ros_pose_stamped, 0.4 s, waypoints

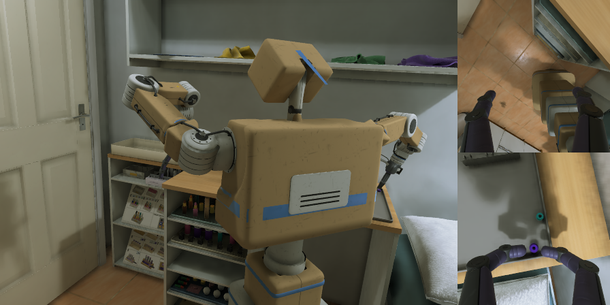R 286 -723 25, 28 19 -94, 56 -83 0, 21, tips 0 -19 130, 0 19 130. L 409 217 137, 0 0 -100, 0 -100 0, 126, tips 0 75 146, 0 -74 147. Base. Camera -692 529 521, 88 -41 -25, -41 -91 5
right_pose: {position: {x: 0.2863, y: -0.7227, z: 0.0250}, orientation: {x: -0.942, y: -0.288, z: -0.166, w: 0.050}}
right_gripper: {position: 0.0215}
right_thumb: {thumb_x: 0.0000, thumb_y: -0.0194, thumb_z: 0.1301}
right_index: {index_x: 0.0000, index_y: 0.0186, index_z: 0.1305}
left_pose: {position: {x: 0.4089, y: 0.2166, z: 0.1365}, orientation: {x: -1.000, y: 0.000, z: 0.001, w: 0.000}}
left_gripper: {position: 0.1261}
left_thumb: {thumb_x: 0.0000, thumb_y: 0.0746, thumb_z: 0.1460}
left_index: {index_x: 0.0000, index_y: -0.0740, index_z: 0.1466}
base: {forward: 0.0000, left: 0.0000, turn_left: 0.000}

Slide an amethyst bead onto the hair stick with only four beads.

right_pose: {position: {x: 0.2843, y: -0.7211, z: 0.0083}, orientation: {x: -0.942, y: -0.288, z: -0.166, w: 0.050}}
right_gripper: {position: 0.0219}
right_thumb: {thumb_x: 0.0000, thumb_y: -0.0196, thumb_z: 0.1302}
right_index: {index_x: 0.0000, index_y: 0.0189, index_z: 0.1306}
left_pose: {position: {x: 0.4090, y: 0.2165, z: 0.1365}, orientation: {x: -1.000, y: 0.000, z: 0.000, w: 0.001}}
